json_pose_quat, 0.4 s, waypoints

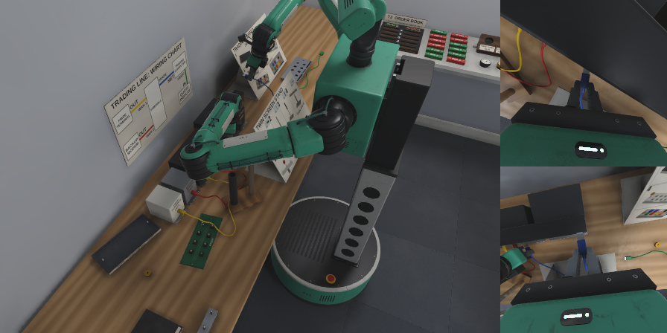R 500 -154 282, 26 1 -96, 0 -100 0, 14. L 493 87 106, 4 4 -100, 36 -93 -2, 14. Base. Camera -41 1067 1192, 27 -61 -75, -91 -40 -1
{"right": {"position": [0.500, -0.154, 0.282], "rotation": [0.003, -0.991, -0.001, -0.132], "gripper": 0.014}, "left": {"position": [0.493, 0.087, 0.106], "rotation": [0.015, -0.982, -0.185, -0.021], "gripper": 0.014}, "base": [0.000, 0.000, 0.000]}

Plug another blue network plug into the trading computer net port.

{"right": {"gripper": 0.000}, "left": {"position": [0.488, 0.091, 0.067], "rotation": [0.004, -0.994, -0.066, -0.088], "gripper": 0.000}}
